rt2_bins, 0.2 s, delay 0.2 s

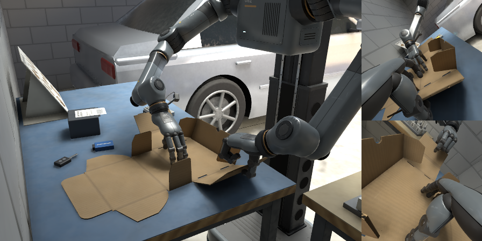R 512 34 817, 1 3 -100, 4 100 3, 96, tips 17 -11 122, 29 106 123, 6 107 125, -18 107 121. L 467 278 874, 7 -34 -94, -18 92 -34, 35, tips 17 -11 112, 27 -81 113, 6 -44 75, -13 -40 67. Base. Camera 975 832 1306, -49 -79 -38, -85 53 -1

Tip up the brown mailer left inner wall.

0 128 128 128 128 128 128 27 128 128 128 128 128 128 128 128 128 128 128 128 128 122 120 132 129 127 167 128 127 129 128 128 128 128 128 128 128 128 128 128 128 128
